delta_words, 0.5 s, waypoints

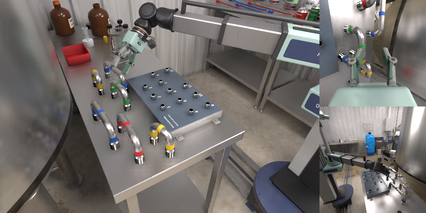R -158 398 718, -50 64 -59, -50 -76 -41, 51. Base. Camera 556, -2 64 77, 100 2 0

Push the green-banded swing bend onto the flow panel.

R left 1 down 9 away 1 tipaway 0 B500500500
